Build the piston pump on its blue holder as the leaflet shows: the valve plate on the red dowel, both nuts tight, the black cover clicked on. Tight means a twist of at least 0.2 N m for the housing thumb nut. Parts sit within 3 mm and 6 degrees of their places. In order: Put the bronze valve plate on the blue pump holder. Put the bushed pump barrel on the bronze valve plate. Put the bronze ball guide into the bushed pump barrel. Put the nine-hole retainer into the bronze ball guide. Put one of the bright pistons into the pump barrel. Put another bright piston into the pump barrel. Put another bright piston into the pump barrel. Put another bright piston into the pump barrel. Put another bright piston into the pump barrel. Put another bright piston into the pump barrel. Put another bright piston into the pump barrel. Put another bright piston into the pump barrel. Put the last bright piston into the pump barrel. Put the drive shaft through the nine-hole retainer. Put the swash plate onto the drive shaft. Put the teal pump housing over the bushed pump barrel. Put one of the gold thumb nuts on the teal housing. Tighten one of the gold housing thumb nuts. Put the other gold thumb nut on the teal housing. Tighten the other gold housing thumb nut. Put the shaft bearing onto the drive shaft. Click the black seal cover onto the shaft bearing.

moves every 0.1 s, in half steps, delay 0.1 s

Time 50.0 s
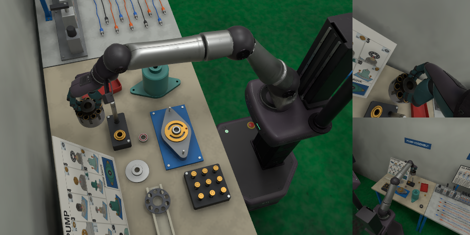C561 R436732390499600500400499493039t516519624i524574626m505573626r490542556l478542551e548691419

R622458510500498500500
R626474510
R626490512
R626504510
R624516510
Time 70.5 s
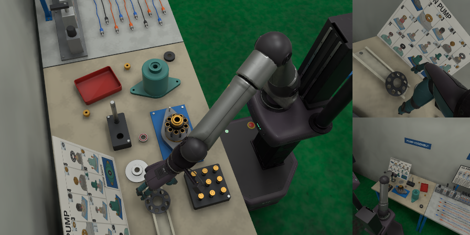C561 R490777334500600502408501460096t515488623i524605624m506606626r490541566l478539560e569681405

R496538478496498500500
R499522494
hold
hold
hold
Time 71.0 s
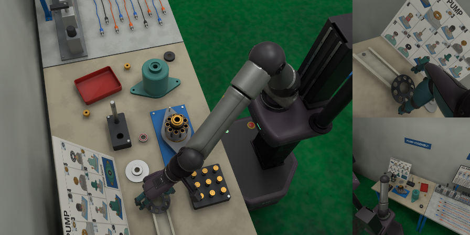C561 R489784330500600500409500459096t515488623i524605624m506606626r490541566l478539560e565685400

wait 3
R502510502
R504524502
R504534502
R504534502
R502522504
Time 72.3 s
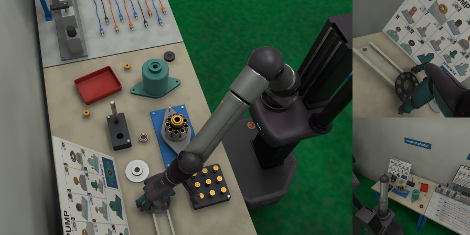C561 R490790330500600500409500459096t515490623i523604625m506605626r490541566l478539560e564687397

Rt500505500i500495500m500496500
Rt500498500i500496500m500496500
Ri500501500m500496500
Ri500502500m500495500
Rm500495500
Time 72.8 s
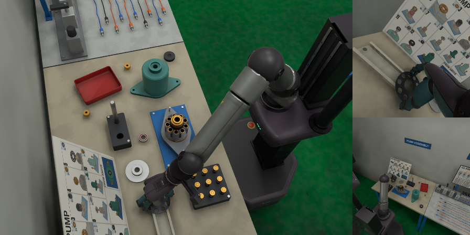C561 R490790330500600500409500459088t515495624i524598625m506598625r490541566l478539560e564687397

Rm500501500
Rt500506501i500497501m500499500r500500499l501500499
Rt500512502i500494501m500496500r500500497l501500497
Rt500516502i500493501m500493500
Rr500500497l501500497
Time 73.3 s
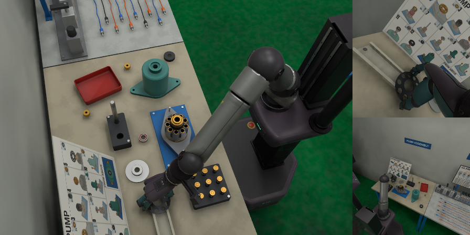C561 R490790330500600500409500459084t515497625i524597626m506596625r490541565l479539559e564687397

Ri499495501m500492500r500500497l501501497
hold
Rr500500497l500500498
Rl500500498
Rr500500497l500500498
hold
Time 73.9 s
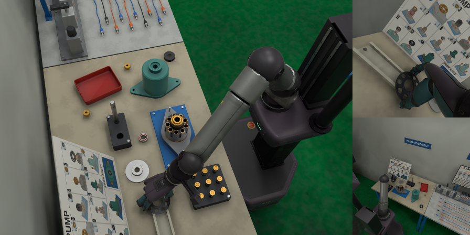C561 R490790330500600500409500459083t515498625i523596626m506596625r491540559l479539554e564687397

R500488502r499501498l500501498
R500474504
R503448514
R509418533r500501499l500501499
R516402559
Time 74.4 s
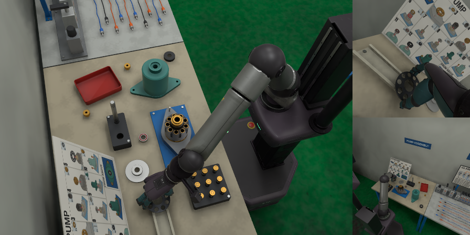C561 R490785331500600500409500459083t515498625i523596626m506596625r490541557l479541551e565686399

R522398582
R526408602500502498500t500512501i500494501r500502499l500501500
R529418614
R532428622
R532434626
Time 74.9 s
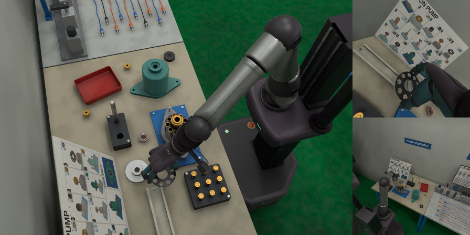C561 R494766349500600500408500460083t515498625i524596626m506596626r490543556l478542551e575676415

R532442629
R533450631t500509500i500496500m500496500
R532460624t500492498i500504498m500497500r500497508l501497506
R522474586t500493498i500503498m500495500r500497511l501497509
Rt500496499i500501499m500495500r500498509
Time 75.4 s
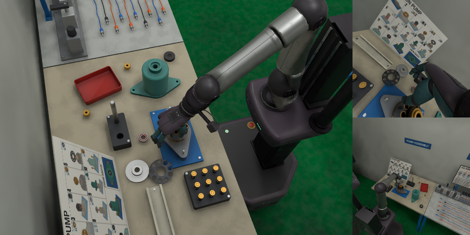C561 R501756375500600500408500460068t515507625i523592626m506587625r490541560l479540554e594669429

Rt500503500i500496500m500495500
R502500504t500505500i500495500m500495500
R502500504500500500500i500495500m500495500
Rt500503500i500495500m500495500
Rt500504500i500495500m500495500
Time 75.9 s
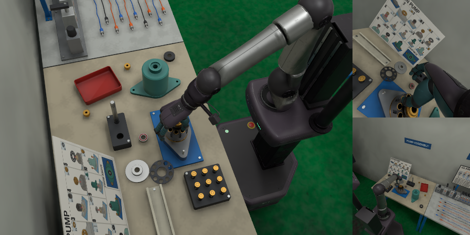C561 R502755378500600500408500460059t515509625i523587625m506578626r490540566l479539560e598669431

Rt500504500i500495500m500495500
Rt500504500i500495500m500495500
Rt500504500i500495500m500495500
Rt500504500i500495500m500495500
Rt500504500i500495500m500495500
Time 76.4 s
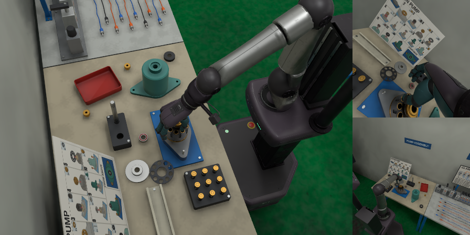C561 R502755378500600500408500460046t515514625i523579625m506571626r490540566l479539560e598669431

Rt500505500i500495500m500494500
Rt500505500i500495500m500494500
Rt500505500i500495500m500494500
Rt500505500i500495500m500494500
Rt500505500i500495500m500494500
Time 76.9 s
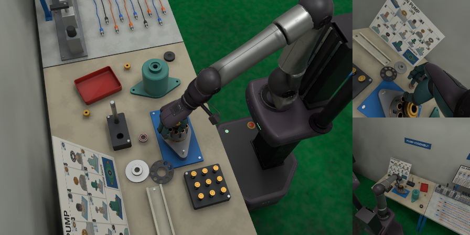C561 R502755378500600500408500460030t515521625i523571625m506562626r490540566l479539560e598669431

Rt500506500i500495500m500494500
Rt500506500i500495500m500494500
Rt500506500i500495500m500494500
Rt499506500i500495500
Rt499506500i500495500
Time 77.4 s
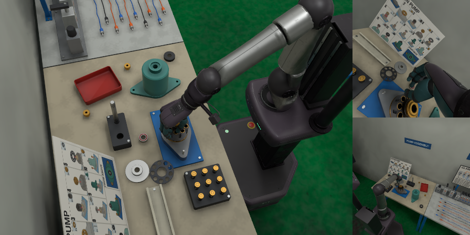C561 R502755378500600500408500460013t516530625i523563626m506552626r490540566l479539560e598669431

Rt500506500i500495500
Rt500506500i500494500
Rt500496500i500503500m500512500
R500496496500504500500t500483500i500517500m500522500
R495496488500510500500t500471499i500525500m500533499
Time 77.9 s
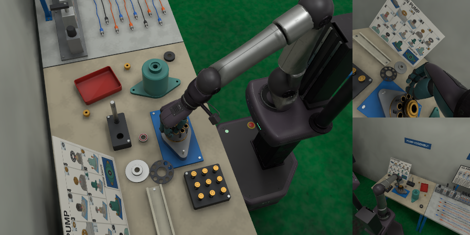C561 R502755378500600500408500460009t515534625i523559626m506557626r490540566l479539560e598669431

R492504477502520498500t500465500i500535500m500533500
R489516469504532496500t500471499i500530499m500534499
R487524467506540495500t500479498
R487530467506544497500t500489498i500509498
R487530471506546499500i500504499m500503500
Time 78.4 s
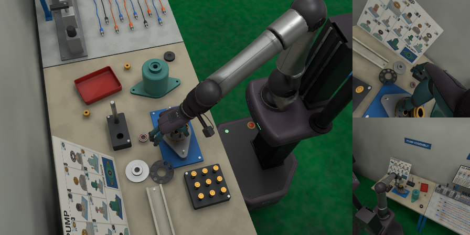C561 R500758373503600502403503477096t515491624i524602625m506605625r490540566l479539560e593670428

R487530473506548499500
R488530475506548499500i500501500
R490530475506546499500
R492532477506546499500
R492530477506546499500
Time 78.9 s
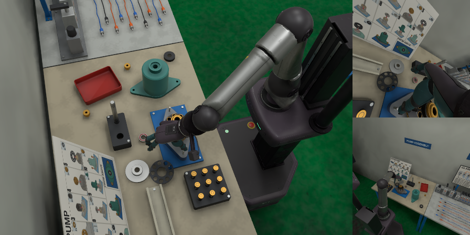C561 R497764367505600505401505511096t515488623i524606624m506607625r490540566l479539560e583672420

R492532479508546499500
R492532481508546499500
R492534481508546499500
R492534481508546499500
R492536481508544499500
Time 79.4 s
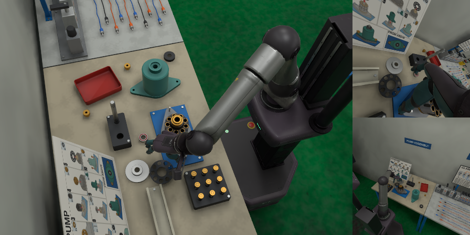C561 R495771362508599508410504543096t515488623i524606624m506607625r490540566l479539560e573678408

R492538481510544501500
R492540483510544501500
R494542482510544501500
R495542486508542501500
R497540488508538501500
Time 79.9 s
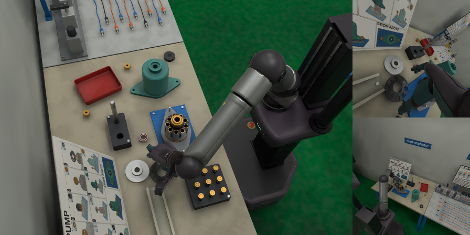C561 R494779358511599512428500569096t515488623i524606624m506607625r490540566l479539560e565688395

R497536494504526502500
R500530496502514500500
R500520500500506500500
hold
hold
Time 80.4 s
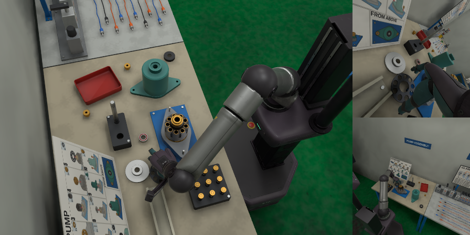C561 R493786357512598513439497579096t515488623i524606624m506607625r490540566l479539560e560695388

hold
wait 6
R500510502502500500500
R500522502e485514495
R500532502
R500530502
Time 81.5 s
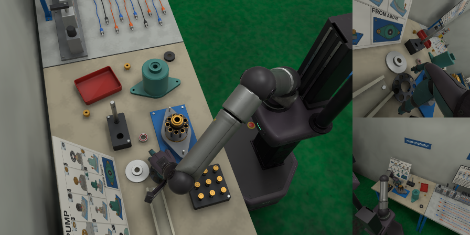C561 R493789357513598514439497579096t515488623i524606624m506607625r490540566l479539560e559696387

R502520502
hold
hold
Rt500509501i500495501m500495500
hold
